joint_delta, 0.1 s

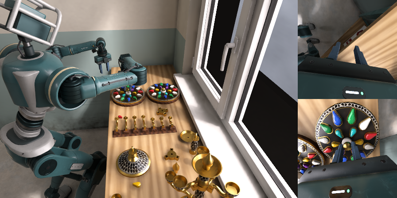R joints 86 23 -96 81 -93 82 -158, 516 -89 760, 0 0 -100, -60 80 0, 25. L joints 71 27 -65 71 -112 98 116, 569 182 783, 1 0 -100, 98 -22 1, 43. Torso joints 262. Base. Camera -339 -916 1505, 65 50 -57, 61 -79 0

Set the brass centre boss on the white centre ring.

R499499500495500499497492 B500500500
